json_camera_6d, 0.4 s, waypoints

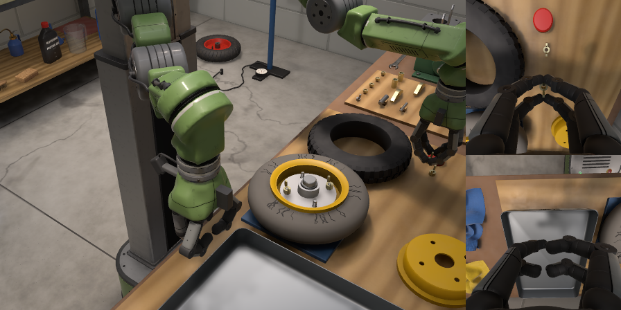R -46 139 782, 1 79 61, 58 -50 64, 0, tips 0 0 147, 18 11 108, -18 11 108, -18 -11 108. L 431 -1 1079, -1 79 62, 81 37 -46, 0, tips 19 6 146, 18 -6 146, -18 -6 145, -18 8 145. Base. Camera 1566, 0 -79 -61
{"right": {"position": [-0.046, 0.139, 0.782], "rotation": [-0.815, -0.351, 0.461, 0.579, -0.501, 0.643], "gripper": 0.000, "thumb": [0.000, 0.000, 0.147], "index": [0.018, 0.011, 0.108], "middle": [-0.018, 0.011, 0.108], "ring": [-0.018, -0.011, 0.108]}, "left": {"position": [0.431, -0.001, 1.079], "rotation": [0.590, -0.494, 0.638, 0.807, 0.371, -0.459], "gripper": 0.000, "thumb": [0.019, 0.006, 0.146], "index": [0.018, -0.006, 0.146], "middle": [-0.018, -0.006, 0.145], "ring": [-0.018, 0.008, 0.145]}, "base": [0.000, 0.000, 0.000]}

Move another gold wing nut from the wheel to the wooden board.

{"right": {"position": [-0.047, 0.139, 0.782], "rotation": [-0.815, -0.351, 0.461, 0.579, -0.501, 0.643], "gripper": 0.000, "thumb": [0.000, 0.000, 0.147], "index": [0.018, 0.011, 0.108], "middle": [-0.018, 0.012, 0.109], "ring": [-0.018, -0.012, 0.108]}, "left": {"position": [0.442, 0.041, 1.118], "rotation": [0.581, -0.500, 0.642, 0.814, 0.361, -0.455], "gripper": 0.000, "thumb": [0.019, -0.004, 0.141], "index": [0.018, 0.008, 0.139], "middle": [-0.018, 0.007, 0.139], "ring": [-0.018, -0.005, 0.140]}, "base": [0.000, 0.000, 0.000]}
